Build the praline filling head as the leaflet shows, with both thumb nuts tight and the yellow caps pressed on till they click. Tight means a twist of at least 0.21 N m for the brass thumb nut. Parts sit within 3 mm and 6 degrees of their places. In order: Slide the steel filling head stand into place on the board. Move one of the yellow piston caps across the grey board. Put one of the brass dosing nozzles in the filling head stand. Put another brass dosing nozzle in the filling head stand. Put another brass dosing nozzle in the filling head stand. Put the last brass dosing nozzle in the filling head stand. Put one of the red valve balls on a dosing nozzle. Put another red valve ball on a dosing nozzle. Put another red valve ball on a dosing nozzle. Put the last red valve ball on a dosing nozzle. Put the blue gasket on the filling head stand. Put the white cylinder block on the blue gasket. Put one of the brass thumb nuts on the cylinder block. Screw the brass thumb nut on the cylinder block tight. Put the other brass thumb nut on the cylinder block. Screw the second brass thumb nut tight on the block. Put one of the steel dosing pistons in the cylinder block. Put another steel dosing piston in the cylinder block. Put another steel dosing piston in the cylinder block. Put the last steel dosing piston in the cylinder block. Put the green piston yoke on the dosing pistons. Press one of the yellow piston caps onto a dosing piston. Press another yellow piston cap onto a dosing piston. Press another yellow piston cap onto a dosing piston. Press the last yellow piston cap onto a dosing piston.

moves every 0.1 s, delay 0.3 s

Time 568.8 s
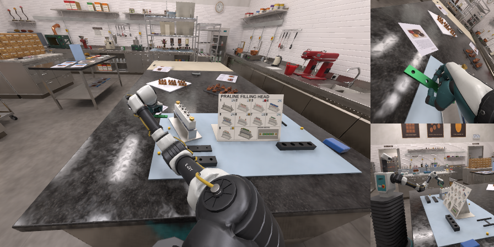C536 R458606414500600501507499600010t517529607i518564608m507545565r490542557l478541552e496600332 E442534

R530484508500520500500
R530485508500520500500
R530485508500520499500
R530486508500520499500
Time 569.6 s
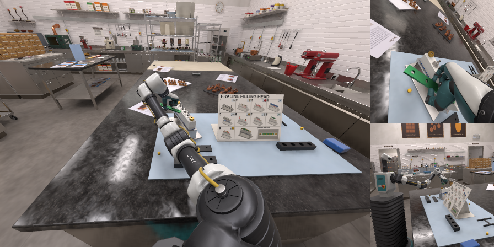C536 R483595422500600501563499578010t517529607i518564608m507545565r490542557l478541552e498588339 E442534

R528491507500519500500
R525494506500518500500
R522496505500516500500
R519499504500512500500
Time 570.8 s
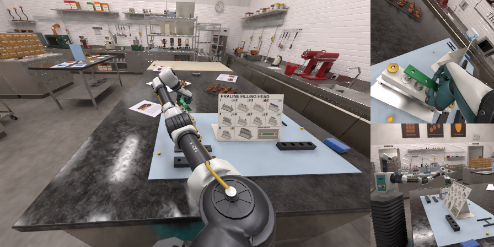C536 R503593429500600500592500540011t518529607i518563608m507545565r490542557l478541552e498572344 E442534

hold
R500498497
hold
hold
R501497497
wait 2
R501499497500497499500
R501501497500494498500
R501502497
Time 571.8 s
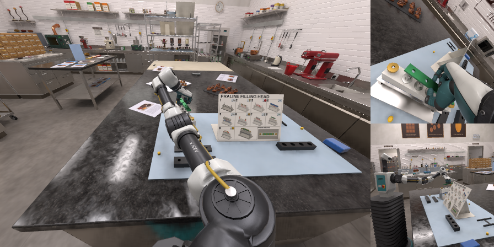C536 R503593429500600500592500540011t518528607i518563607m507545565r490542557l478541552e498573344 E442534

R501501497
R501500497
R501500498
Rt499502499
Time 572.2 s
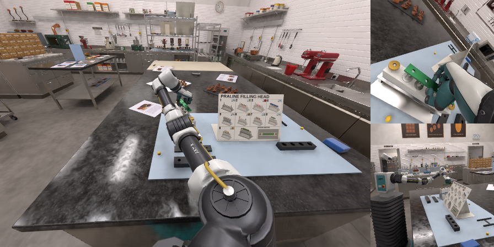C536 R503594429502600500589498545011t518528607i518563607m507545565r490542557l478541552e499576344 E442534

hold
hold
R500499498501499500500
R500500498
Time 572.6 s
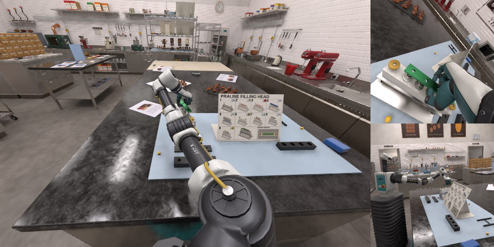C536 R504595429502600500589498545011t518528607i518563607m507545565r490542557l478541552e499576344 E442534

hold
R501500498
hold
hold
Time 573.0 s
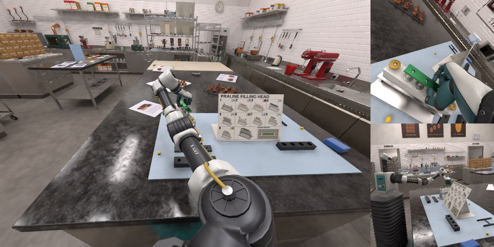C536 R503596429502600501589498545011t518528607i518563607m507545565r490542557l478541552e500577344 E442534

R500498498
R500499498
R500499497
R500499496
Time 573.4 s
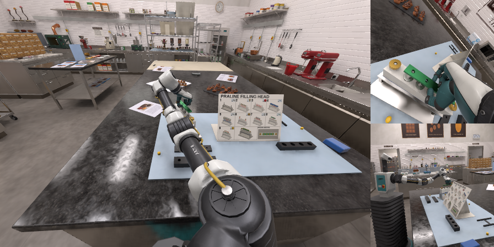C536 R503596429502600501589498545011t518528607i518563607m507545565r490542557l478541552e500578344 E442534

R501499497
R502498497
R502498498
R502498499
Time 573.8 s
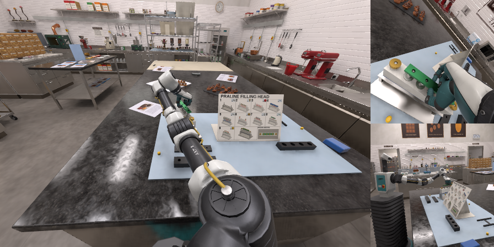C536 R503597428502600501589498545011t518528607i518563607m507545565r490542557l478541552e500578343 E442534

R501498499
R500498499
hold
R500499497
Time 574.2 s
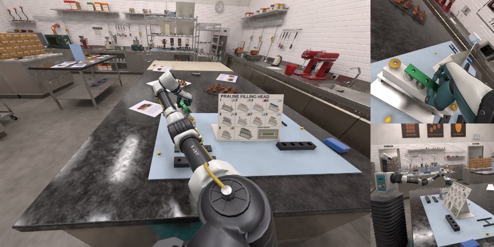C536 R504597429502600501589498545011t518528607i518563607m507545565r490542557l478541552e500578344 E442534

hold
hold
Rt498502498
hold
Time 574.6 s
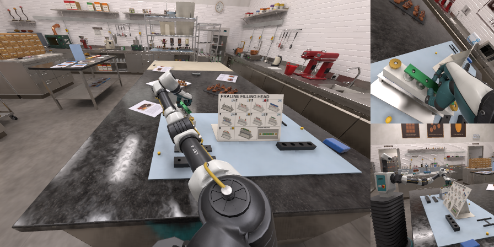C536 R503597429502600501589498545011t518528607i518563607m507545565r490542557l478541552e500579343 E442534

hold
R501500498
R501503498
R501504498
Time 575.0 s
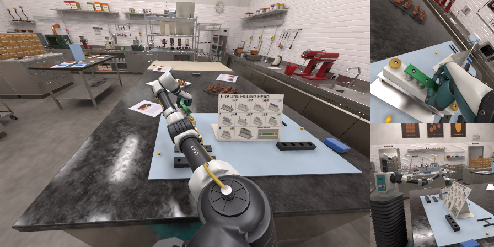C536 R503597429502600501589498545011t517529607i518564607m507545565r490542557l478541552e500578343 E442534

R500503498
R500502498
R500502498
hold
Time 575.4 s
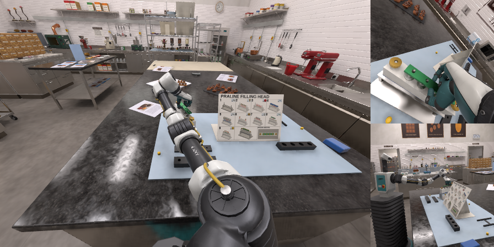C536 R503599429502600501589498545011t517529607i518564607m507545565r490542557l478541552e501580343 E442534

hold
R501498497
hold
hold
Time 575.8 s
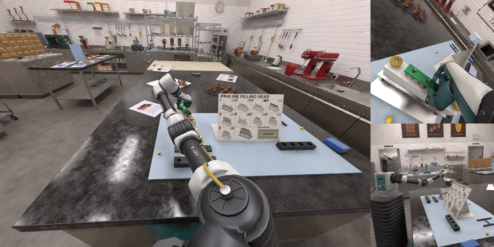C536 R503600429502600501589498545011t517529607i518564607m507545565r490542557l478541552e501580343 E442534

hold
Rt499501499i500498499
R501499498t500501500i500499500
Rt500498500i500502500
Rt500495502i500504500
R501498498500501500500t499492501i499508500m500499502r500500502l500500502
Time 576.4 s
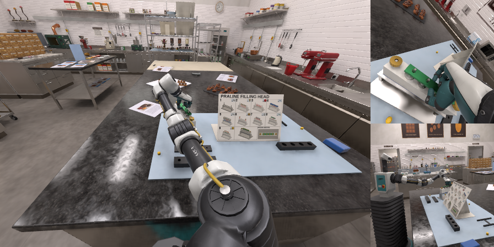C536 R503600429502600501589498545011t517529606i518564607m507545565r490542557l478541552e501580343 E442534

R500496498t499494500m500499505l500500503
R500482498t499498499m500499507r500498506l500499503
R500470498i500501500m500500506l500500503
R501473497t500501499m500500504r500499505
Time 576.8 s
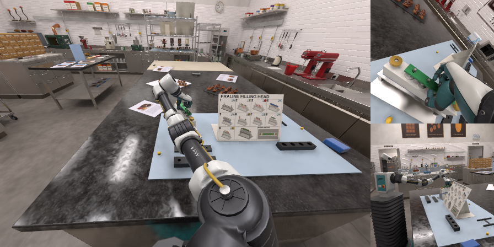C536 R504601429502600501589498545020t517522608i517570608m507544566r490542558l478541553e500580343 E442534

R500487497r500500502l501500502
Rm500500501r500500502
Rm500500501
Rl500499501
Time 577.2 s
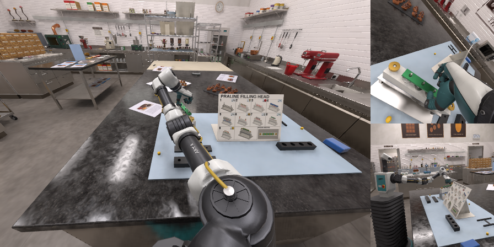C536 R503593429502600501590498544022t516521607i517572608m507544573r490540564l478541557e499575344 E442534

Rt500500501i500501502m500500501
Rt501495509i500507511m499501512
Rt502484516i501520516m498514534
Rt502473515i504528512m499537546
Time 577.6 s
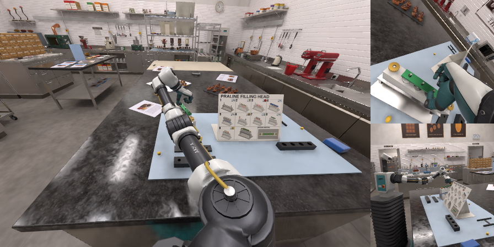C536 R503592429502600501590498544021t516522606i517573608m507543574r490540566l478540558e498574344 E442534

Rt498473507i505520505m501557535l501500501
Rt499484501i506508501m502546515
Rt498493499i504504500m501527502
hold
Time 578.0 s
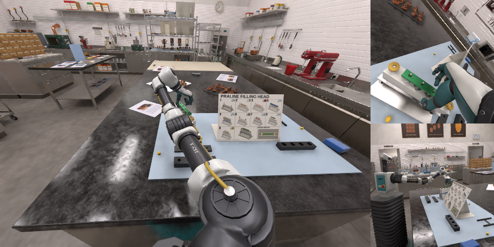C536 R503592429502600501590498545081t518495624i520602625m505579624r490540566l478539559e498575344 E442534

hold
R499489497500498500500t499504501i500497501m500498500
R497481497500495500500t499511501i500488500m500488499
R493477496501490500500t499515501i500489500m500489500
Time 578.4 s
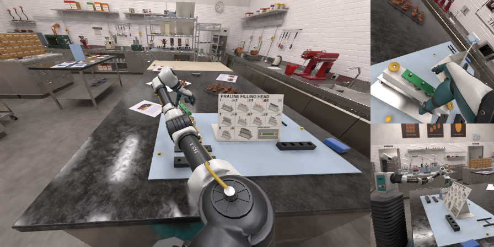C536 R503592429502600501590498545096t516488623i524604625m506606626r490540566l479539559e498575344 E442534

R489481496500486500500t500512500i500491499m500488500
R487486496500482500500t500511500i500490500m500488500
R485490496500480500500t500512500i500488500m500488500
R485494495500479500500t500513500i500488500m500488500
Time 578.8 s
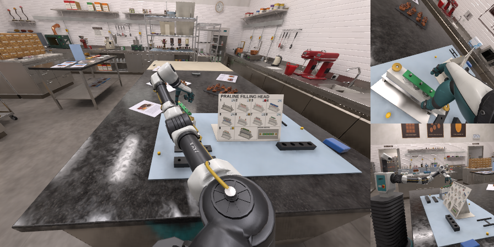C536 R501586428502600501583498555075t515503625i524591625m506594625r490540566l479539559e498574344 E442534

R484495495500479500500t500511500i500488500m500488500
R485497495500480501500t500509500i500489500m500488500
R484498496500480501500t500508500i500495500m500495500
R485500496500480500500t500503500i500496500m500495500
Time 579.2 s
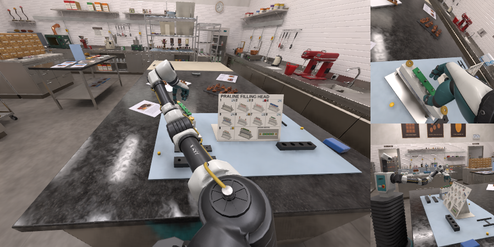C536 R495583427502600501567498574048t515516625i524578625m506580625r490540566l479539559e499577344 E442534

R484502496500479500500i500499500m500499500
R485506496499479500500t500503499i500496499m500497499r500500499l500500499
R485511496499480501500t500501500i500499500m500499500r501500500l500499500
R485520496500480501500t500504499i500498499m500498499r500500499l500500499
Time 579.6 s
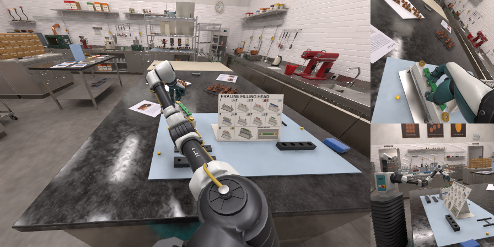C536 R488584426501600501540498591031t515523625i524569626m506570625r490540566l479539559e503583343 E442534

R485529496500480501500t501506499i500497500m500497500r500500497l501500498
R486541496500481500500t500500501i500501500m500500501r500500501l500500501
R488548496500485500500t500498501m500501501
R492552497500489500500r500500502
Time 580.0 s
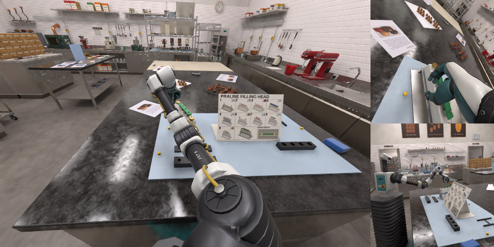C536 R482590426501600501517499599026t515526624i524567625m506568625r490540565l479539559e507587342 E442534

R495549498500493501500
R497542498500496501500
R499533498
R500524498
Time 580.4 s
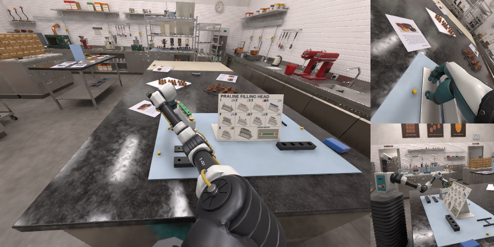C536 R478610425501600501497500600027t515526625i524568625m506568626r490540566l478539560e516597339 E442534

R500516499
R500508499
hold
hold
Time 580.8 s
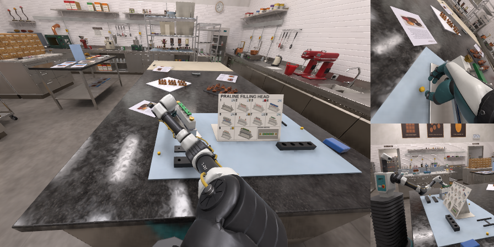C536 R477624425500600500495500600028t515526625i524568625m506568626r490540566l478539560e520603336 E442534

R501497498500499500500
hold
hold
hold
hold
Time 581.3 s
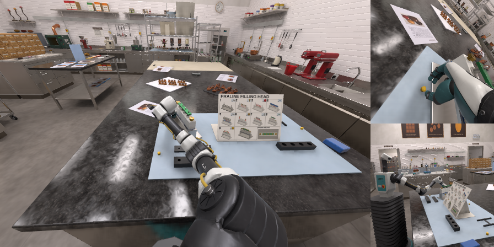C536 R477625425500600500494500600028t515526625i524568625m506568626r490540566l478539560e520603336 E442534

hold
R500498499
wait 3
R499508498
R499518498
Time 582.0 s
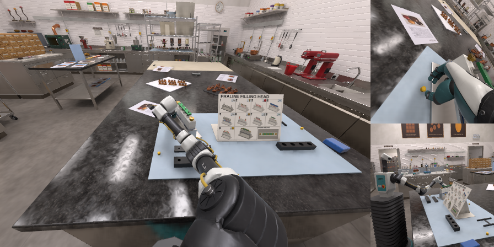C536 R477625425500600500494500600028t515526625i524568625m506568626r490540566l478539560e520603336 E442534

R499523498
R500519499t500506500i500496501m500494500
R500511498
R501505498t500506500i500495500m500494500
Rt500505500i500493500m500494500
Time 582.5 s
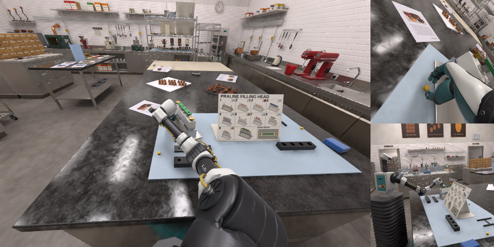C536 R477631425500600500494500600028t515526625i524568625m506568626r490540566l478539560e520605334 E442534

Rt500505500i500493500m500494500
Rt500503500i500493500m500497500
Rt500500499i500492499m500500499
Rt500507498i499496499m500496498r500500499
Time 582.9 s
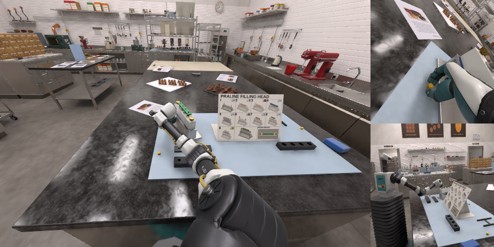C536 R477635425500600500494500600013t515533625i524561626m506560626r490540566l478539560e520607333 E442534

Rt501516495i498495498m500492497r500500497l501501498
Rt502519494i498495497m500492497
Ri499493497r500500497l501501497
Rt502516495m499491496r500500497
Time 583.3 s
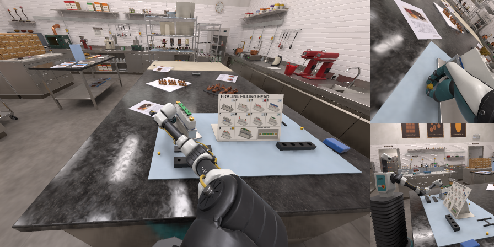C536 R477635425500600500494500600010t515532625i524556626m506559626r490540566l478539560e520607333 E442534

R500493499t501516495r500500497l500500498
R500484499r500500497l500500498
R500470499i498492497r500500497l500500498
R501459498t500516494m500490495l500501498
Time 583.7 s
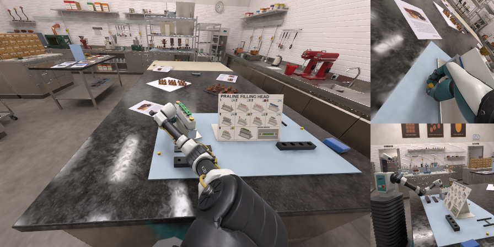C536 R477635425500600500494500600008t516535624i525557626m506559626r490540562l479540556e520606333 E442534

R502449499r500501497l500501498
R503444500t500517494l500501498
R505439503l500501498
R506439505r499501499l500501498
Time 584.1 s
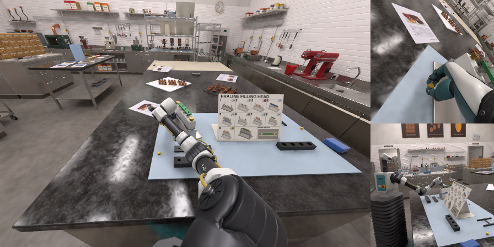C536 R477626425500600500494500600007t516536624i525556625m505559626r490540559l479540554e520603335 E442534

R511442509t500518494i497492497
R516445513t500518493m500489495r500502499
R523457520i498491496
R529473527t500519493
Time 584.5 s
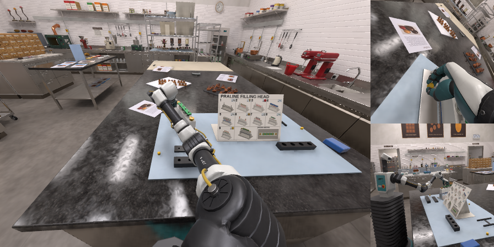C536 R479600427500600500494500600007t516536624i524556625m505559626r490541557l478542551e513591342 E442534

R532489529t500520493
R529497526m500488495
R521502519
R512506511
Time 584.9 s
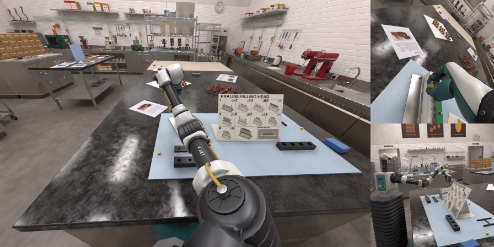C536 R488586437500600500494500600006t516536624i524556625m505559626r490543556l478542551e510577346 E442534

R506506504
R503503500
R501500498501501500500
hold
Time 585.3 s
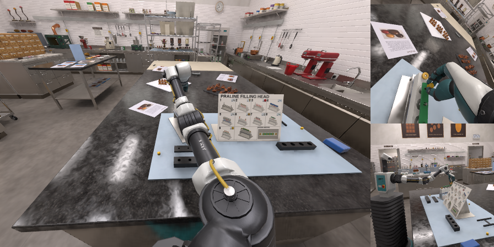C536 R496588444500600500494500600006t516536624i524556625m505559626r490543556l478542551e509572347 E442534

hold
hold
hold
hold
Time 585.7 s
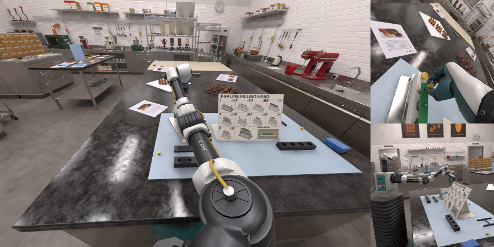C536 R496589444500600500495500600006t516536624i524556625m505559626r490543556l478542551e510572347 E442534

R501498496
hold
R501498497
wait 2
R499500496
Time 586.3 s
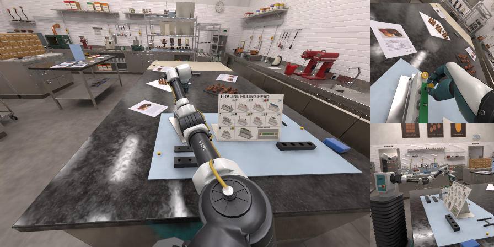C536 R496589444500600500495500600006t516536624i524556625m505559626r490543556l478542551e510573347 E442534

R499503495
R500504495
R501504497
R501503498
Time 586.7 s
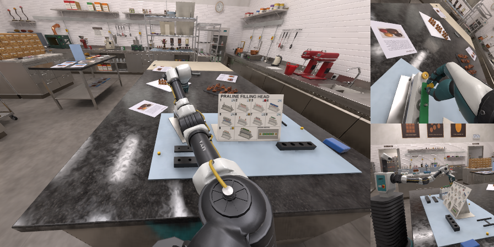C536 R496590444500600500495500600006t516536624i524556625m505559626r490543556l478542551e511574347 E442534

R501503498t500519492i497492497m500487493
hold
hold
hold
